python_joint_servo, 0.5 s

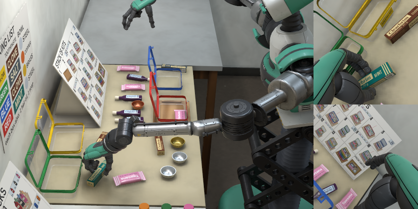R joints 109 71 -83 91 92 -63 2, 599 -346 236, 8 2 -100, 94 33 9, 96, tips 15 -12 123, 23 106 124, 6 106 125, -10 40 66, -21 39 60. L joints 90 43 -88 49 102 -46 -24, 708 334 26, 0 0 -100, -92 40 -1, 30, tips 15 -24 124, 24 -70 125, 6 -69 125, -10 -40 66, -21 -39 59. Torso joints 200. Base. Camera 530 1586 1075, 0 -84 -54, -100 0 1
right.servo_j([1.899, 1.233, -1.453, 1.594, 1.600, -1.096, 0.031])
right.gripper.move(0.096)
right.move_thumb(0.015, -0.012, 0.123)
right.move_index(0.023, 0.106, 0.124)
right.move_middle(0.006, 0.106, 0.125)
right.move_ring(-0.010, 0.040, 0.066)
right.move_little(-0.021, 0.039, 0.060)
left.servo_j([1.565, 0.747, -1.534, 0.859, 1.780, -0.802, -0.420])
left.gripper.move(0.030)
left.move_thumb(0.015, -0.024, 0.124)
left.move_index(0.024, -0.070, 0.125)
left.move_middle(0.006, -0.069, 0.125)
left.move_ring(-0.010, -0.040, 0.066)
left.move_little(-0.021, -0.039, 0.059)
torso.move(0.200)
base.move(0.000, 0.000, 0.000)

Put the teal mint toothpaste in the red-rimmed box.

right.move_little(-0.020, 0.038, 0.061)
left.servo_j([1.559, 0.745, -1.531, 0.855, 1.780, -0.798, -0.424])
left.gripper.move(0.006)
left.move_thumb(0.016, -0.038, 0.121)
left.move_index(0.023, -0.058, 0.124)
left.move_middle(0.006, -0.061, 0.124)
left.move_ring(-0.010, -0.040, 0.064)
left.move_little(-0.021, -0.039, 0.058)
